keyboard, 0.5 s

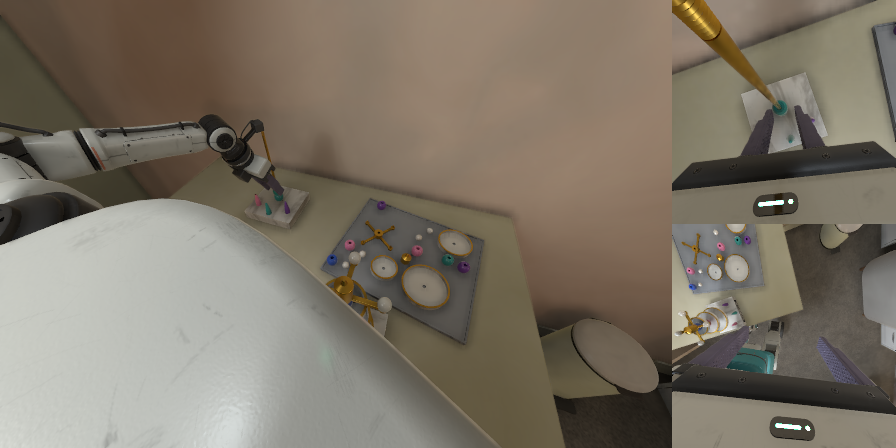R 308 92 -24, 0 100 0, 71 0 -70, 128. L -200 467 563, 21 90 38, 87 1 -50, 40. Base. Head 45 49. Camera 566, 0 75 66, 100 0 0

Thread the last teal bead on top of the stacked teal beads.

L> d91 r12 s54 k1 e9
